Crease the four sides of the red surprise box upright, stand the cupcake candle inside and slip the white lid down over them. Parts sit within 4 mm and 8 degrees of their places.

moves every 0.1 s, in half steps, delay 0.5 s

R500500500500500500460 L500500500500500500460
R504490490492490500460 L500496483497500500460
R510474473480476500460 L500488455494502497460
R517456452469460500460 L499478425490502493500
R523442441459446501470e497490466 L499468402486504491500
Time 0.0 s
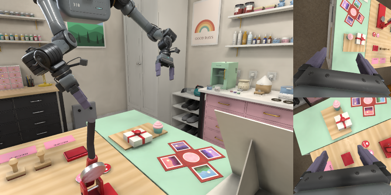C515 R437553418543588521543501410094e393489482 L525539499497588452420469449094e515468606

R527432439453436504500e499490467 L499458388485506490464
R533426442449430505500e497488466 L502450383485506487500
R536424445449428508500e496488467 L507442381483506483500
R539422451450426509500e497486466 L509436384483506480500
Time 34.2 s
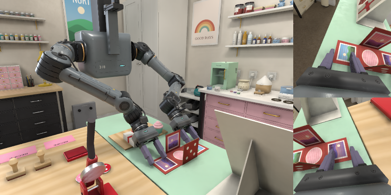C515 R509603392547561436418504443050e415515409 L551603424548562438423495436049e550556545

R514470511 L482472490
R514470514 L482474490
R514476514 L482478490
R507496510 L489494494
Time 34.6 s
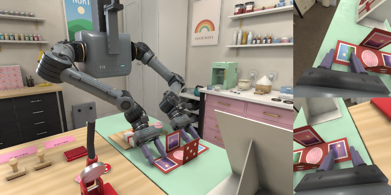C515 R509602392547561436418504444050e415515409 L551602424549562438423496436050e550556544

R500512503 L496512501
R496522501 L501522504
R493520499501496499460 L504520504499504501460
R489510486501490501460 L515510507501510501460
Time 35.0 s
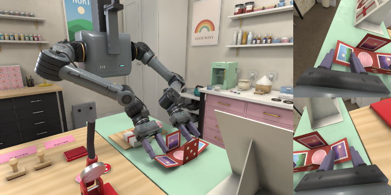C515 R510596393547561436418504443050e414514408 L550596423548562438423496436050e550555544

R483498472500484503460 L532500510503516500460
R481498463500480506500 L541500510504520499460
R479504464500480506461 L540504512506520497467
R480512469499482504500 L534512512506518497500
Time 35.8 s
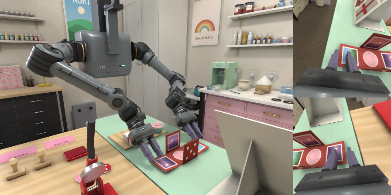C515 R506598387552563442424503435024e408509406 L556598426541563434416497445018e553554550

hold
hold
hold
R508502506 L494502494
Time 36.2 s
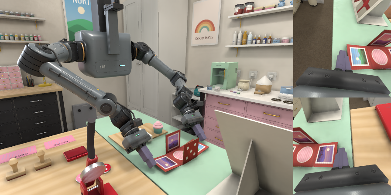C515 R503601382556564448432500427000e403509406 L563601427535565432411500454000e555552553

R514504511 L486502489
R515502513 L483502489
R513500510 L486500489
R510494507500498500500 L492496491500502500500
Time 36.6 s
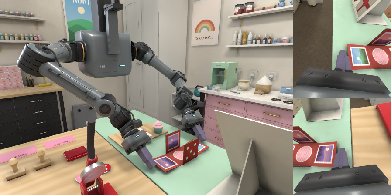C515 R503602382556565448432500426000e402509406 L563602427534564432411500455000e555552553

R511488509500492500500 L490488493500508500500
R514478509501486499500 L486480491500514500500
R515472513501480499500 L485472490500520503500
R520470514501470499500e472486494 L482468484500530503500
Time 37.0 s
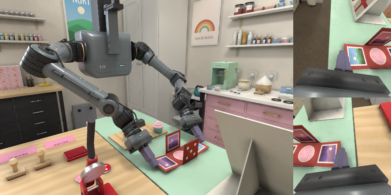C515 R506602384556565448432500427000e405510406 L560602425535564432411500455000e554552551

R521470516504462501500e470490496 L480470483501538501500
R522472517504458504500 L478474483506542503500
R525472520504458507500 L473476481510542504500
R527478521506460509500 L472478480511542503500
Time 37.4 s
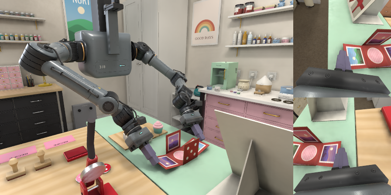C515 R507599384559565451437499423000e404508406 L560599425531565430408501460000e555551551

R528480523504460510500 L470480479511540500500
R530484524504462510500 L470486479511538500500
R530488524503464511500 L469490480511536500500
R527492524501466510500 L468492479511534500500
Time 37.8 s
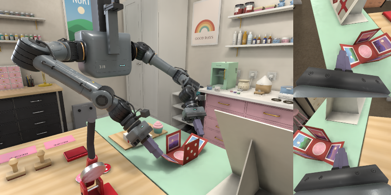C515 R510592386568567470460499408000e399504405 L557592422511567427401501486000e558546549

R527496524501468510500 L469496480510532499500
R524500521500472511500 L472500483509530497500
R522504520500476508500 L477504486509526497500
R513506513500484506500 L485506493506514497500
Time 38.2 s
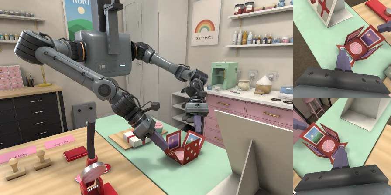C515 R516587390568573491487500401000e403498405 L552587417490573432401501515000e560539540

hold
hold
hold
R514512511500492494500
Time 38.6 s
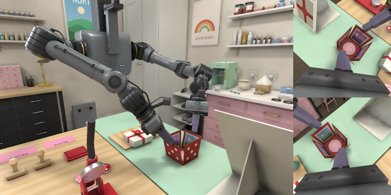C515 R522584394563578506510500400000e411495407 L546584413477577441407500537000e558532529

R527516521503484486500
R530532524504482482500 L499510504503502500500
R528548526504482479500
R525550520506484477500
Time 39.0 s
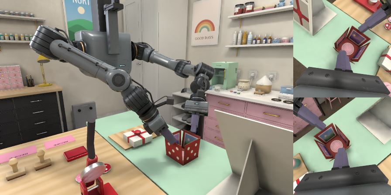C515 R523584395561578510515501401000e415495408 L545584412475578443409500540000e557530525

R517552511506486480500 L496508501
R504546504504488482500
R496536501504490484500
R491528503504496490500
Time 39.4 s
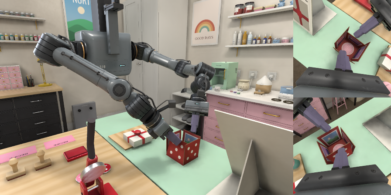C515 R529588399568571519526501403000e416500408 L545584412475578443409500541000e557530525

R493522504
R494512503501500499500
hold
R499504501
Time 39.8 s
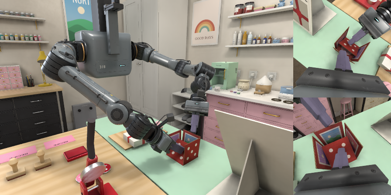C515 R532598401575559529536500407000e419514410 L545584412475579444409500541000e557530525

hold
hold
hold
hold
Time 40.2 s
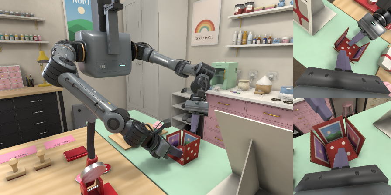C515 R531601401577556531537500407000e418520411 L545584412475578444409500541000e557530525

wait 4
R499502504499500501500
R500492500497502508500
R501480496496504516500
R503462497493508521500
R496450499490512524500
R479444487490516527500
R463448477491516531500e497410497
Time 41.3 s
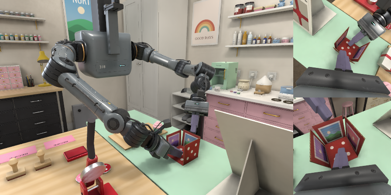C515 R531601401577556531537500407000e418520411 L545584412474578444409500541000e557530525

R468460476493514532500e515428507
R480476480494510531500e527456513
R493488490494506525500e535478516
R500496500494504520500e535490516
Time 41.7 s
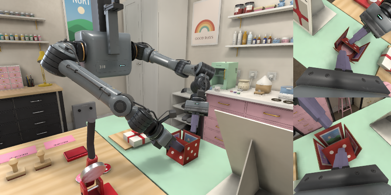C515 R531594401570568523531500405000e419508410 L545584412475578444409500541000e557530525

R501504501497504511500
R499508501
R497508500
hold
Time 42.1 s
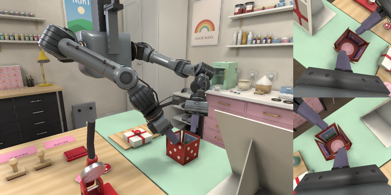C515 R525585396554583512521500402000e421493410 L545584412474578443409500541000e557530524

hold
L485512490494508503500
L470516476487518507500
L466532474484520507500
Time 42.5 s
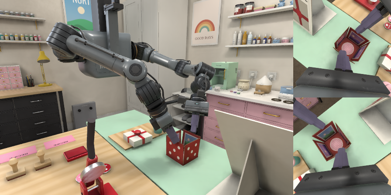C515 R525584395546588508518500402000e426492412 L545584412475579444409500541000e557530525

L468548479483518508500
L475550483482516513500
L486550486482514513500
L494546494484512510500
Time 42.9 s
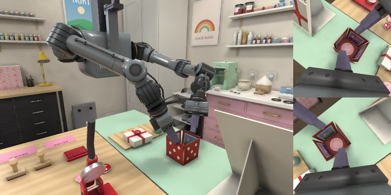C515 R525584395547588508518500402000e426492412 L544584411472577442410500544000e557530524

L497536503486508508500
L500528508491504506500
L499522510497502503500
L499512504499500501500
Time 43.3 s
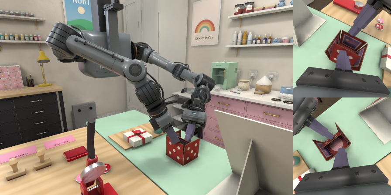C515 R525584395546588508518500402000e426492412 L537592405458566438417500556000e552535521

hold
L499504501
hold
hold
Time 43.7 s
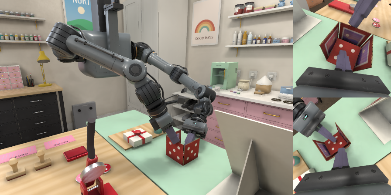C515 R525584395546588508518500402000e426492412 L536600405450557435421500561000e549539519

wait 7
L501496501501500499500
L507488501506500497500
L511476503509498494500e507490499
L514470509509496494500e513492510
R499502501 L524470521504494496500
R499496501 L537474531503492497500
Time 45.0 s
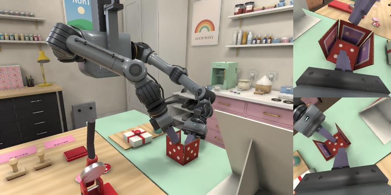C515 R525584395546588508518500402000e426492412 L536601406449556434421500561000e549540520

R496488499 L544486539501488499500
R492482494 L542492534499484501500
R492484494 L529496524
R494492497 L517494511
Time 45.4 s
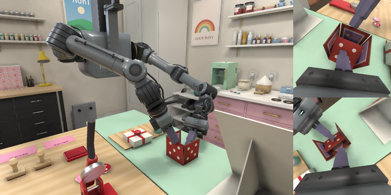C515 R525584395546588508518500402000e426492412 L538597407452561437420500560000e551538521

R499496496 L508494503500500500500
hold
hold
hold
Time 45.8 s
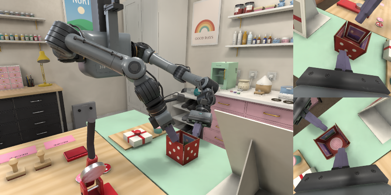C515 R524582395546588508518500402000e425490412 L548593414459562433415500552000e556539532

hold
R470490498506488480540 L497480514500500500540
R439480495513478459540 L490460530501500499540
R422484495516476453540 L464454541510508493540
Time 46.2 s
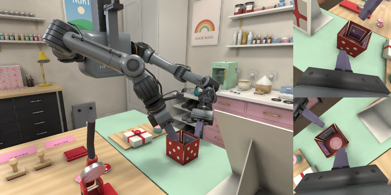C515 R523581394546588508518500402000e424489412 L550592416459562432414500552000e558539534

R429488502514478458540 L440454550519518485540
R458492502509486472531 L427464563526524478540
R486496503503494486500 L417482573533528473540
L412498578534530472540e507456470
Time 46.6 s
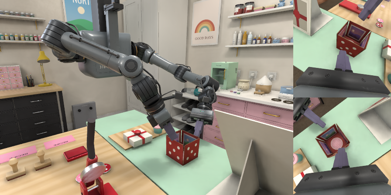C515 R521580394551585512522500402000e419490410 L550590417460562433414500552000e558538535

R499500499 L410506577531530472526e509438463
L416514571528526475500e506426458
L432518562526520480500e499432456
L450518546517512489500e497454472
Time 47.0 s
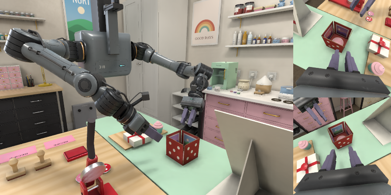C515 R507577394570566527536500407048e394497405 L538581428460574445421502561029e563533540

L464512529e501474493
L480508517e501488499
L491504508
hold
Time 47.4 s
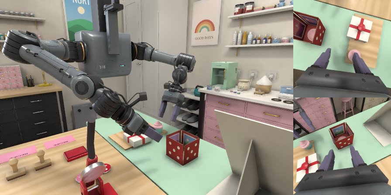C515 R507577394571564528537500407050e393498404 L519582445469591472436502576070e565521533

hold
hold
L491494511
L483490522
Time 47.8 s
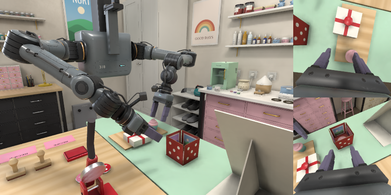C515 R507577394571564528537500407050e393498404 L511585452473594480440499580070e565514530

L476494535
L470500544499500499500
L476504535
L486506520
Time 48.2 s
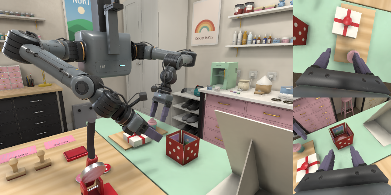C515 R507577394571564528537500407050e393498405 L510585453472594480440499580070e565514530

L494506508
L497504506
hold
hold
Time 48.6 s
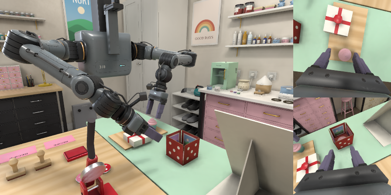C515 R507577394571564528537500407050e393498404 L505584461473594479440500580070e566514533

hold
L500522500
L499544501
L499552501
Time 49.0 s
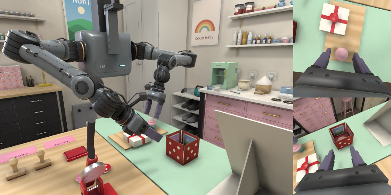C515 R507577394571564528537500407050e393498404 L503585463473594479440500580070e566515535

L500548503
L501528501
hold
hold
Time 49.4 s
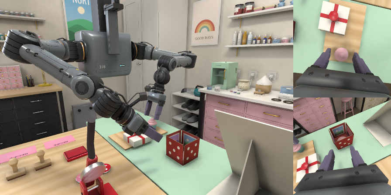C515 R507577394571564528537500407050e393498404 L503588463473594480440500580070e566516535

L500500500500500500479
hold
hold
hold
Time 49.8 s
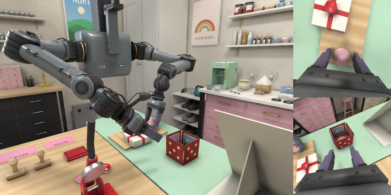C515 R507577394571564528537500407050e393498404 L503596463473594480440500580070e565521536

hold
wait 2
L500500500500500500496
hold
hold
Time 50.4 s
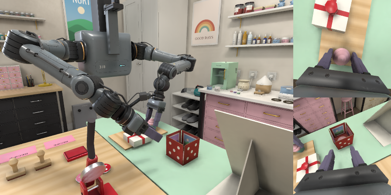C515 R507577394571564528537500407050e393498405 L503596463473594480440500580053e565521536

L506478486
L513456470
L523444449
L533440431
L539438417e486436449
L542436408e481416440
Re501494499 L547442403e474424439
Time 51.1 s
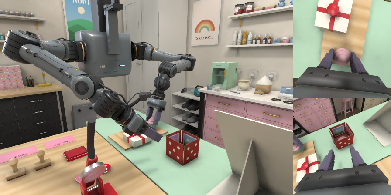C515 R507577394571564528537500407050e393498404 L504593461473594479440500580052e565521535

L549456399e461448435
L550480394499500499500
L549502396
L545512403
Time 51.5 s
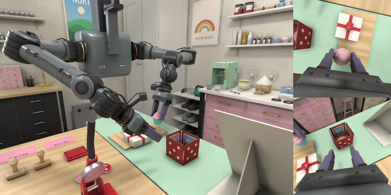C515 R507577394571564528537500407050e393498404 L511580445473594480440499580052e563510526

L539514417
L530510437e413494437
L522506456
L513502476
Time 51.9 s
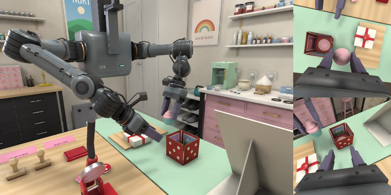C515 R507577394571564528537500407050e394497405 L522572422472594480440499580052e554498511

L506504489
hold
hold
L501500501
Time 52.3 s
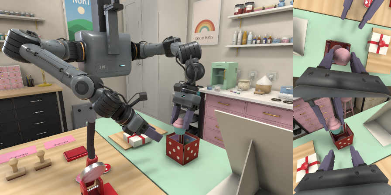C515 R507577394571564528537500407050e393497405 L530574406473594480440500580052e535497494

hold
L500502500
L500514500
L500530500
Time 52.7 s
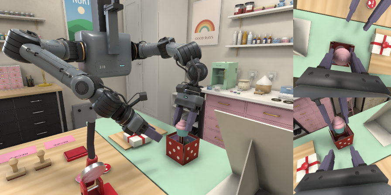C515 R507577394571564528537500407050e393497405 L531575403473594480440500580052e527498490

L500548500
L501560499
L503566500
L501562499
L501548499
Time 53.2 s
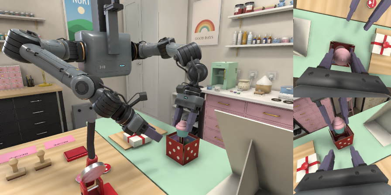C515 R507577394571564528537500407050e393497405 L531576403473594480440500580052e527499489

L500532500
L503520500
L503514500e486516497
L500510500e489512497
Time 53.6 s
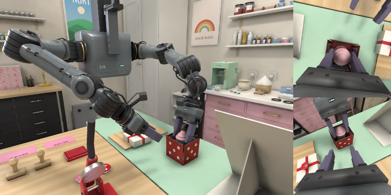C515 R507577394571564528537500407050e393497405 L531589404473594480440500580052e524506488

L499506499e496504499
hold
hold
L500500500
